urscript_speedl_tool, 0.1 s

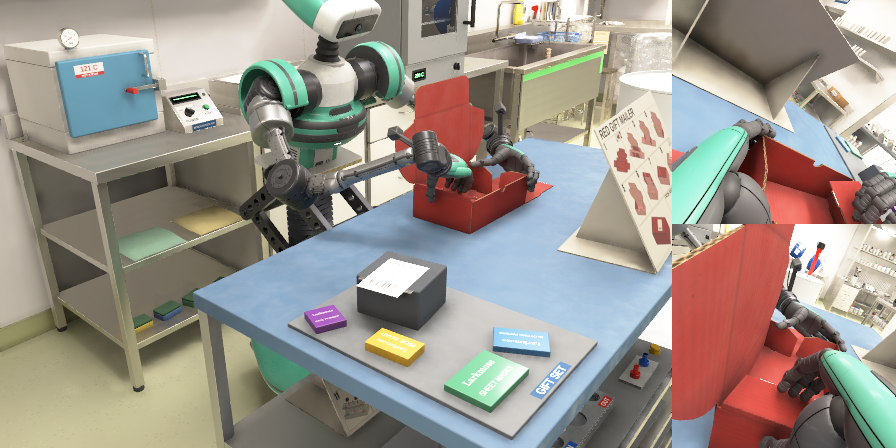R 228 499 1344, -4 91 42, 73 -26 63, 50, tips 15 14 124, 21 77 125, 4 81 125, -12 83 122, -27 78 109. L 391 497 1455, -62 19 -76, -78 -7 62, 96, tips 15 29 113, 21 -122 114, 4 -123 115, -12 -123 111, -29 -119 90. Base. Camera 1424, -1 39 92, 100 3 0

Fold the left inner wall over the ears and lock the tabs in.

speedl(in_tool([0.005, -0.006, 0.023, 0.14, 0.01, 0.03]), a=5) # right
rq_move(165) # right
set_thumb([0.000, 0.000, 0.000]) # right
set_index([0.000, 0.000, 0.000]) # right
set_middle([0.000, -0.010, 0.001]) # right
set_ring([0.000, 0.000, 0.000]) # right
set_little([0.000, 0.000, 0.000]) # right
speedl(in_tool([0.000, 0.000, 0.000, 0.00, 0.00, 0.00]), a=5) # left
rq_move(0) # left
set_thumb([0.000, 0.000, 0.000]) # left
set_index([0.000, 0.000, 0.000]) # left
set_middle([0.000, 0.000, 0.000]) # left
set_ring([0.000, 0.000, 0.000]) # left
set_little([0.000, 0.000, 0.000]) # left
set_base([0.000, 0.000, 0.00])
